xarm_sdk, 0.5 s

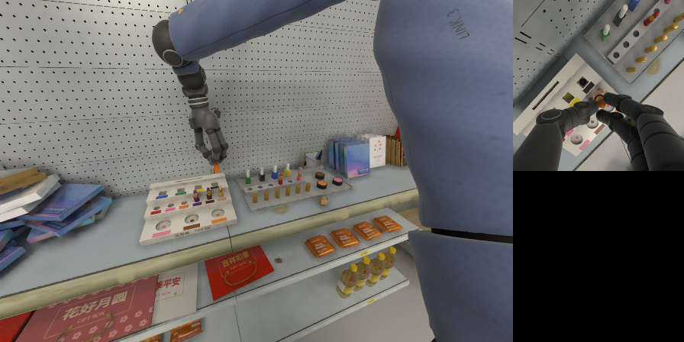R 730 -57 198, -4 -11 -99, -76 -65 10, 0, tips 0 -11 176, 15 17 179, -15 7 175. Base. Head -18 28. Camera 142 -31 451, 84 -27 -47, -31 -95 0
arm.set_servo_cartesian([730.1, -57.4, 197.9, 174.2, -3.2, -49.1])
arm.set_gripper_position(1)
arm.move_thumb(0.0, -10.9, 175.8)
arm.move_index(15.2, 17.1, 178.6)
arm.move_middle(-15.2, 6.7, 175.0)
base.move(0.0, 0.0, 0.0)
head.move(-18.1, 27.9)

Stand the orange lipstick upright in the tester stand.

arm.set_servo_cartesian([712.4, 54.9, 167.8, 172.9, -4.0, -49.0])
arm.set_gripper_position(0)
arm.move_thumb(0.0, -3.3, 172.0)
arm.move_index(15.2, 4.4, 174.3)
arm.move_middle(-15.2, 7.0, 175.1)
base.move(0.0, 0.2, 0.0)
